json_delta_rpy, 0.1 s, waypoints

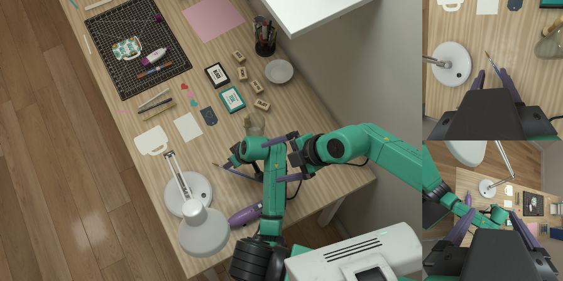R 320 216 431, -2 61 -79, 68 59 43, 80. L 412 371 91, 7 37 -93, 84 -53 -14, 36. Camera -66 151 1423, 36 21 -91, 31 -95 -10

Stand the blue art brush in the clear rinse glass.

{"right": {"position": {"x": 48.1, "y": -37.4, "z": -8.1}, "rotation": {"roll": -4.6, "pitch": -12.9, "yaw": 1.5}}, "left": {"position": {"x": -1.4, "y": -7.5, "z": -13.4}, "rotation": {"roll": -14.2, "pitch": -0.5, "yaw": 27.1}, "grip": 0.41}}
